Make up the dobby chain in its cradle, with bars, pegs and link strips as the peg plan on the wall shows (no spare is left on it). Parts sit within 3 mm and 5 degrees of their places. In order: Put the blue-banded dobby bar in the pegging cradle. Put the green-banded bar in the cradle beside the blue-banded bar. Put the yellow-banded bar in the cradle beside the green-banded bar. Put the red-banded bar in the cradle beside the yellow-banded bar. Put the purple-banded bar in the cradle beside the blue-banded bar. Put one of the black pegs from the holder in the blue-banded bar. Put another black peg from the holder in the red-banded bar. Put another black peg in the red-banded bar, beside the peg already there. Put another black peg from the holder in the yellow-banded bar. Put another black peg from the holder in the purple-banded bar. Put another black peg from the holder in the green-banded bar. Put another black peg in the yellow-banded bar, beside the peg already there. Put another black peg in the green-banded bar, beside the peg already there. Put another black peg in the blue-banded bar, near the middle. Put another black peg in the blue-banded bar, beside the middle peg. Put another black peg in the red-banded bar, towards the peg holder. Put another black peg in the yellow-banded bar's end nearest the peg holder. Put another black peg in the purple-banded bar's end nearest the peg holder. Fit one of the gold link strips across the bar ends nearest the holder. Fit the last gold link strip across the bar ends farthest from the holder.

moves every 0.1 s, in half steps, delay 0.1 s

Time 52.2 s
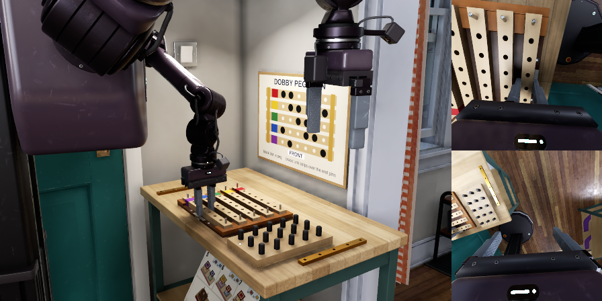C514 R540534403500600500529500404110e516452334 L485606505500600499414500448023e442497553

L498502500502500500510
L498502500500500500509
hold
hold
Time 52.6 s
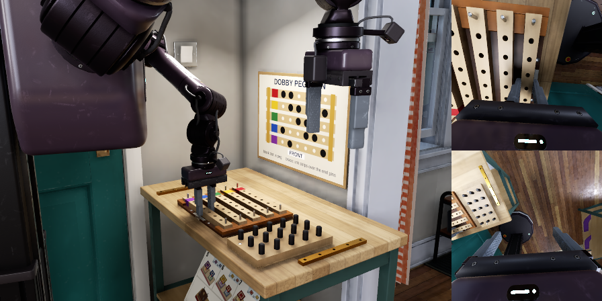C514 R540534403500600500529500404110e516452334 L485606505500600499414500448023e442497553

hold
hold
L498494500
L498476498
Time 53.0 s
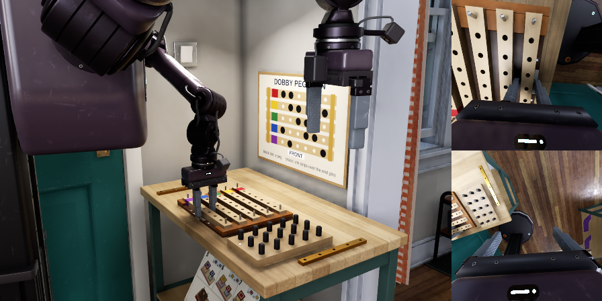C514 R540534403500600500529500404110e516452334 L485606506500600499414500448032e442497553

L502456496500500500491
L509446485
L521446472e537478493
L537466453502500500500
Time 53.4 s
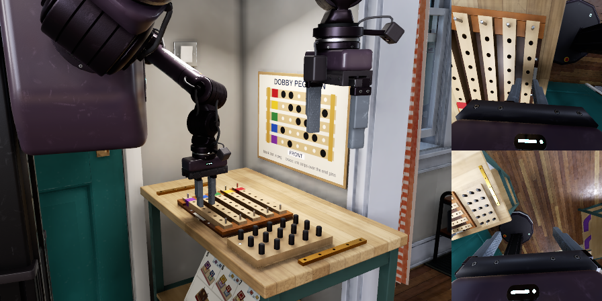C514 R540534403500600500529500404110e516451334 L487596503501600499414500448023e443494553

L550488436
L557498425
L562498419
L564498418
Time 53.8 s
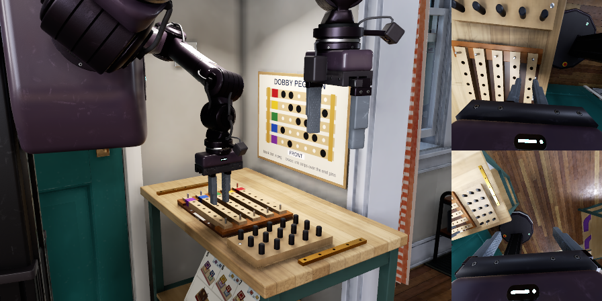C514 R541534403500600500529500404110e516451334 L499594489500600500414500448023e466494545

L562500419
L555508429e576508441
L544516442e559510445
L530512461
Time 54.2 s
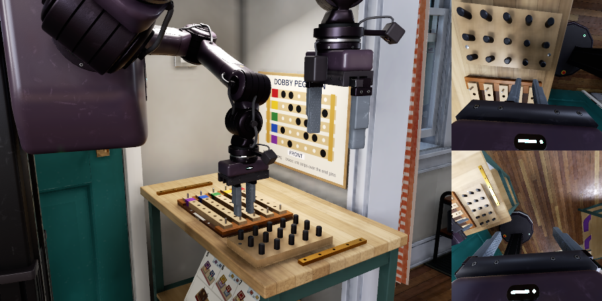C514 R540534403500600500529500404110e516452334 L512595473500600500414500448023e484497532

L518504478
L507500491
hold
hold
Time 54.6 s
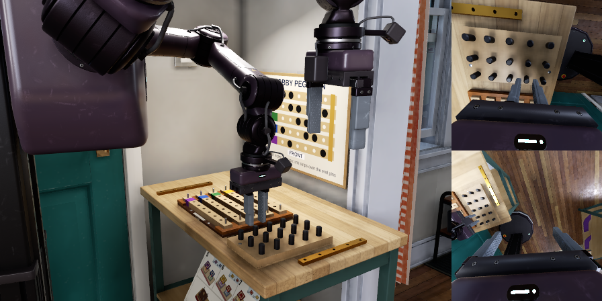C514 R540534403500600500529500404110e516451334 L516596468500600500414500448023e487497529

L498498502
L498498502500498500500
hold
L498508500
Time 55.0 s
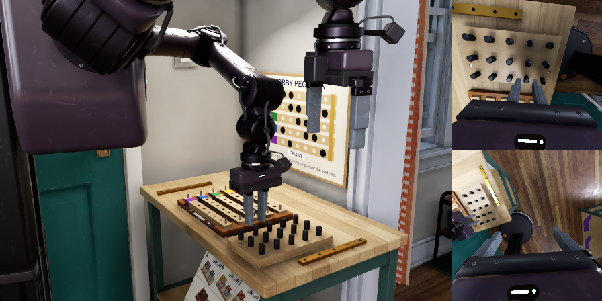C514 R540534403500600500529500404110e516452334 L516596468500600500415500448023e487497529

L498522502
L498528502
L498524502
L498516500
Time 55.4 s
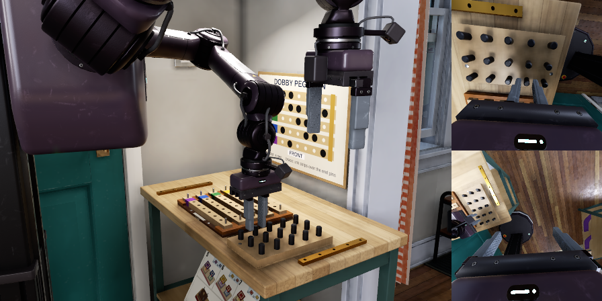C514 R540534403500600500529500404110e516451334 L516601468500600500415500447023e487500528

hold
hold
L496498502500500500483
hold
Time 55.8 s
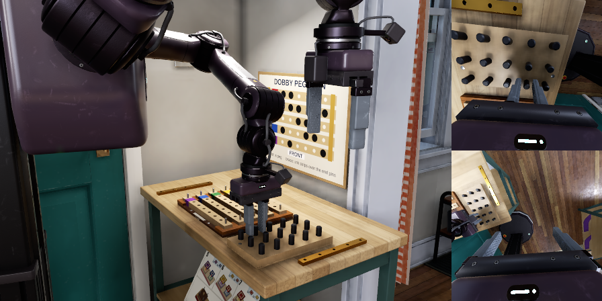C514 R540534403500600500529500404110e516451334 L516602468500600500415500447023e487501528

hold
hold
hold
hold
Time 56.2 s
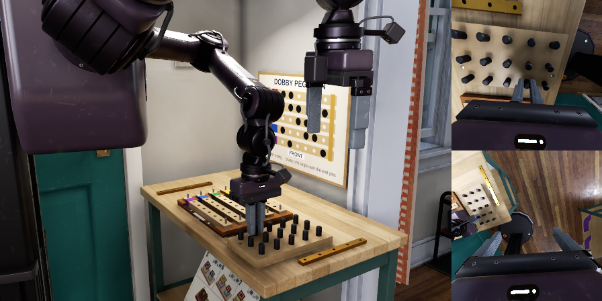C514 R540534403500600500529500404110e516451334 L516602468500600500415500447012e487501528

hold
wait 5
L498478502
L496456504
L491446511
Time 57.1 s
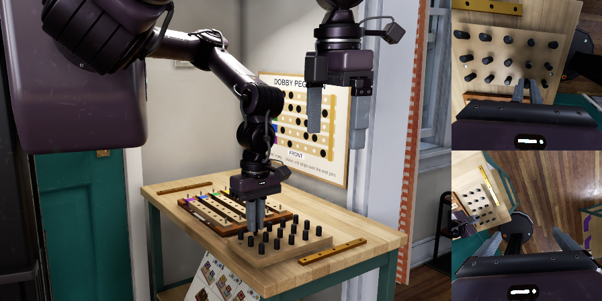C514 R540534403500600500529500404110e516451334 L516598469500600500415500447012e486498529

L484448525
L474466546
L466488565
L456500580
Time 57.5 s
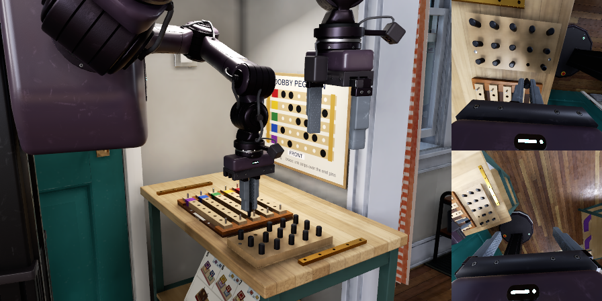C514 R540534403500600500529500404110e516452334 L510590478500600500415500447012e477494538

L451500592e414486558
L449500594
L447500591
L449498592
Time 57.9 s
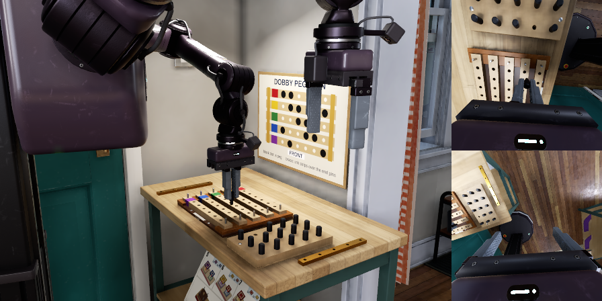C514 R540534403500600500529500404110e516452334 L499590499500600500415500447012e455492550

L449498592
L451500590
L456500582
L464506565
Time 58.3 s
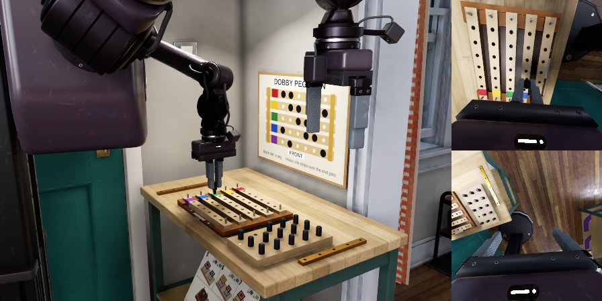C514 R540534403500600500529500404110e516452334 L489590519500600500415500447012e431492554

L474514546
L486524525
L493530509
L498520500
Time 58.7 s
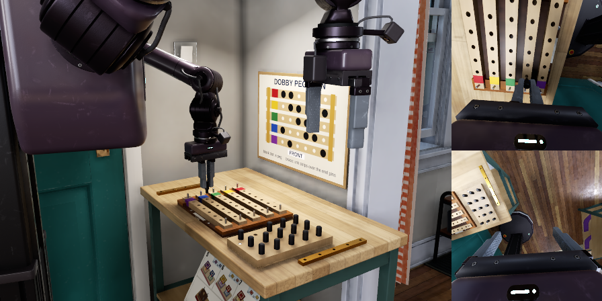C514 R540534403500600500529500404110e516452334 L485596526500600500415500447012e425493554

hold
hold
hold
hold
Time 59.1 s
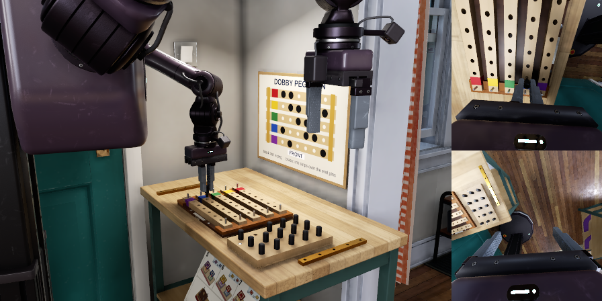C514 R540534403500600500529500404110e516452334 L485596525500600500415500447012e426494554

hold
L500498498
L500498496
hold
hold
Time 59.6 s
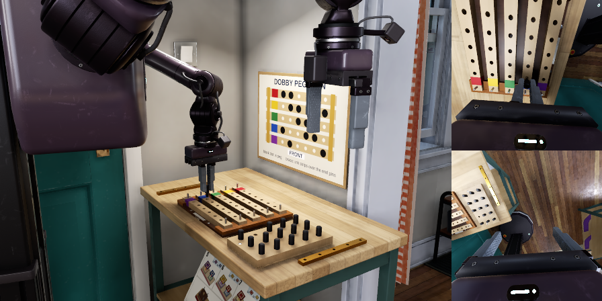C514 R540534403500600500529500404110e516452334 L485596525500600500415500447012e426494554

hold
L498504500
L498508500
L498510498
L498512498
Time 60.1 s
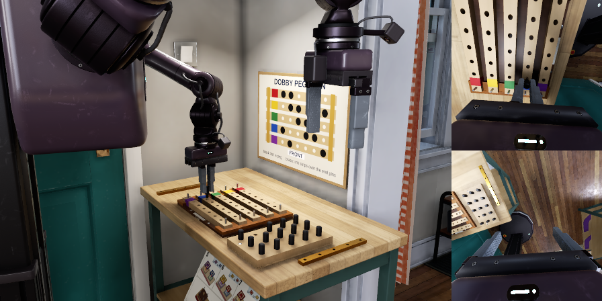C514 R540534403500600500529500404110e516452334 L485598525500600500415500447012e427494554

L498516498
L498518498
hold
hold
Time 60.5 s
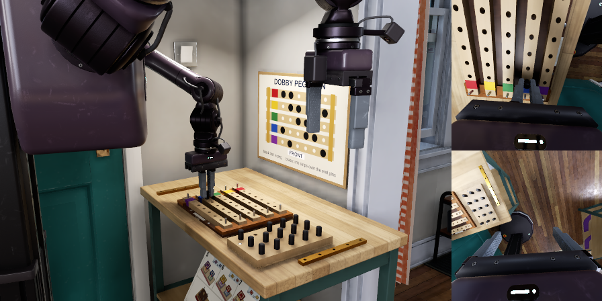C514 R540534403500600500529500404110e516452334 L485601525500600500415500447012e428495554

L498500498500500500511
hold
hold
hold
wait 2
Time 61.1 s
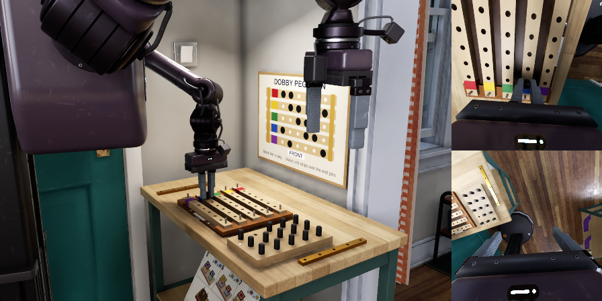C514 R540534403500600500529500404110e516452334 L485602525500600500415500447023e428495554

L498494500
L500478500
L502460496
L511460487
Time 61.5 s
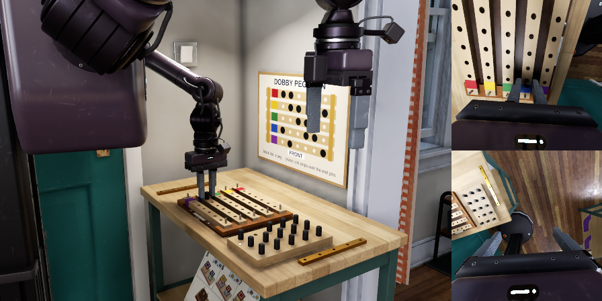C514 R540534403500600500529500404110e516452334 L486598525500600500415500447023e426494554

L526472478e538488502
L546486464e570488501
L561494453e591494494
L571498444e604498488
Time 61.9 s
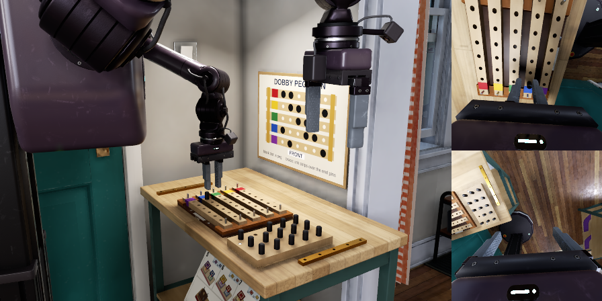C514 R540534403500600500529500404110e516451334 L493594519500600500415500447023e439492553

L578498437e609500476
L580498435e609498468
L580498435e598504461
L580498437500500498500e590506456
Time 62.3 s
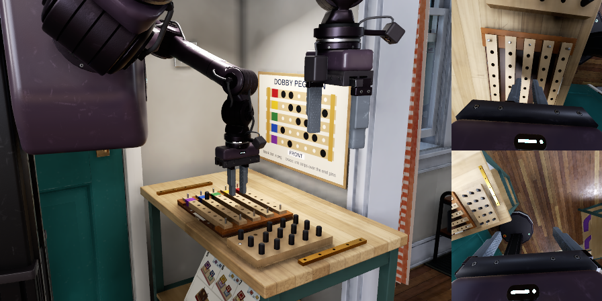C514 R540534403500600500529500404110e516452334 L511593506500600500415500447023e463492547

L578498437e585506450
L580498439e586506442
L578500439
L569508446
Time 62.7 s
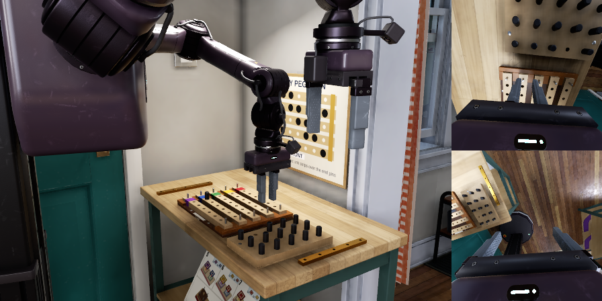C514 R540534403500600500529500404110e515452334 L530594493500600500415500447023e481493535

L554516457
L535512471
L520502484
L507498495
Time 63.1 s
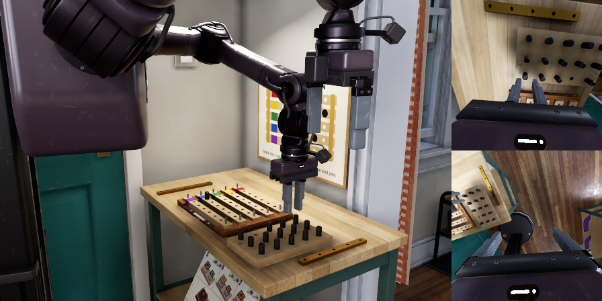C514 R541534403500600500529500404110e515452334 L541596484500600500415500447023e489496526

L500498500
hold
hold
hold
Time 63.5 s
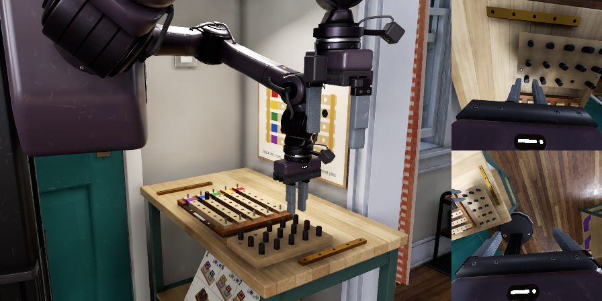C514 R540534403500600500529500404110e515452334 L542596484500600500415500447023e489496526

hold
L496500502
hold
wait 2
L498514502
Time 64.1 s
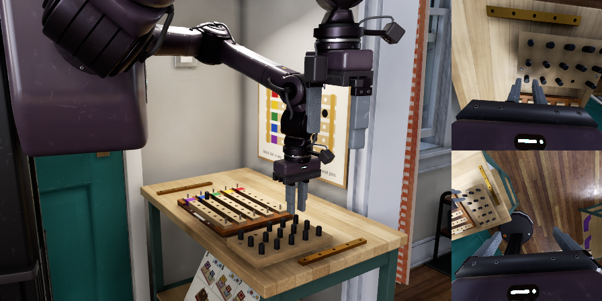C514 R540534403500600500529500404110e515452334 L541596484500600500415500447023e489496526

L498528502
L498528500
L498520500
L496510502
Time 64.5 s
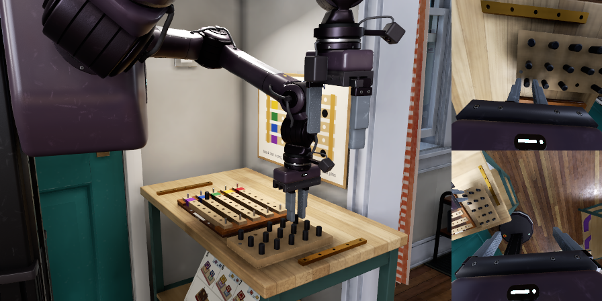C514 R540534403500600500529500404110e515452334 L542602484500600500415500447023e490499525

hold
hold
L498498500500500500483
hold
hold
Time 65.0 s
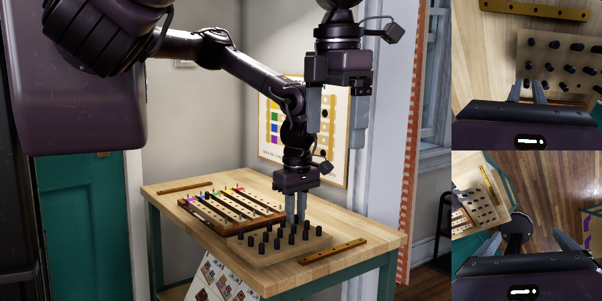C514 R540534403500600500529500404110e515452334 L541602484500600500415500447023e490499525

hold
hold
hold
hold
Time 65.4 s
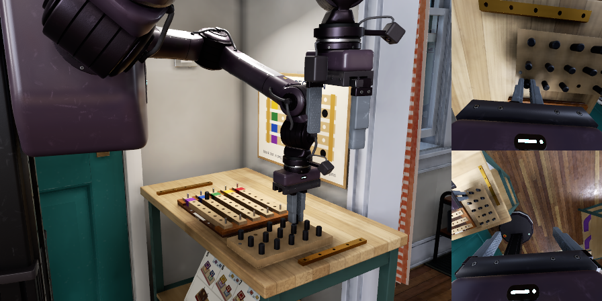C514 R540534403500600500529500404110e515452334 L541602484500600500415500447012e490499525

hold
L498478502
L498454504
L491444511
L484448525
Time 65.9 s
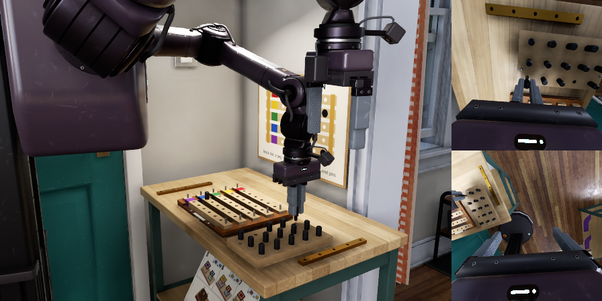C514 R540534403500600500529500404110e515452334 L541594485500600500415500447012e488495528

L474468546
L466490567
L458500584
L453500592
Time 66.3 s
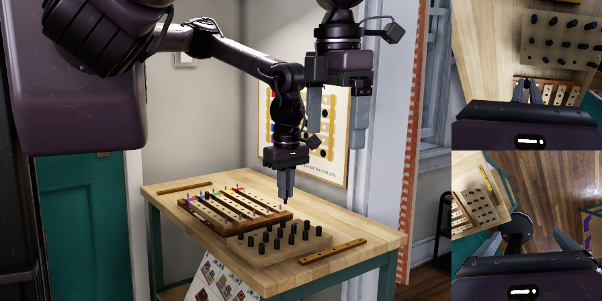C514 R540534403500600500529500404110e515452334 L534591499500600500415500447012e478492537

L451498594e435486546
L449498594
L451498594
L451500592
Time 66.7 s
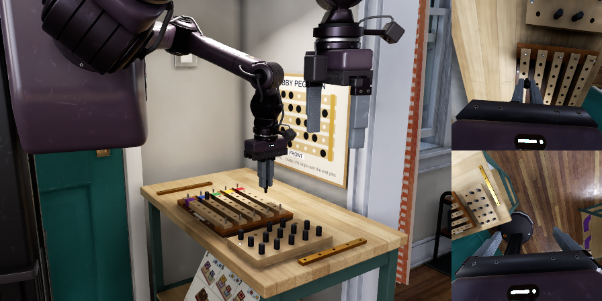C514 R540534403500600500529500404110e516452334 L523590520500600500415500448012e461490547

L453498590
L456500582
L466506565
L476514546
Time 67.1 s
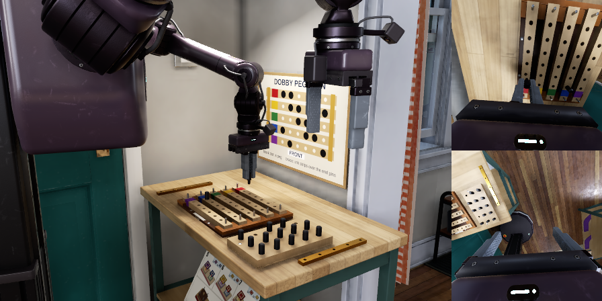C514 R540534403500600500529500404110e516452334 L514591538500600500415500447012e448490552

L484524525
L493528509
L498518502
hold
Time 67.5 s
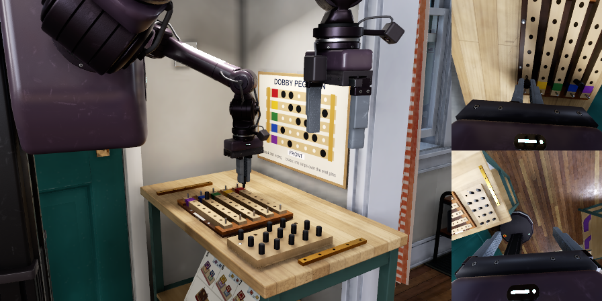C514 R540534403500600500529500404110e516452334 L512597542500600500415500448012e447492552

L498498498
hold
hold
hold
L500498496
